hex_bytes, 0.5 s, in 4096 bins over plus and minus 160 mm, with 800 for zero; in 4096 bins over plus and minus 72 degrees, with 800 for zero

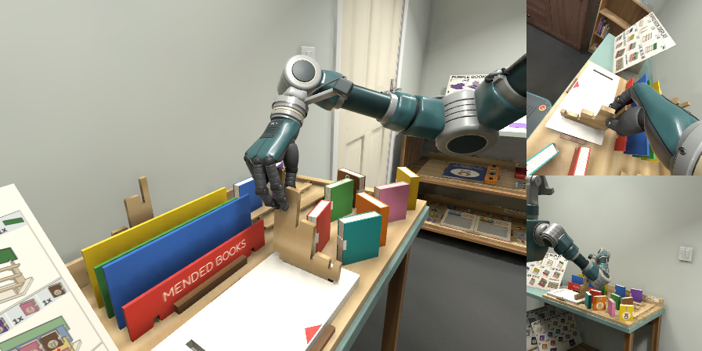R 23 214 465, 11 99 -11, -69 -1 -72, 5, tips 15 34 125, 24 53 126, 6 55 125, -10 43 56, -22 42 51. Base. Camera 373, -2 34 94, 100 5 0

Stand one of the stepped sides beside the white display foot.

7D480285D80B855803FFF80E8097F98047F37F8800800800800800800800800800800800800
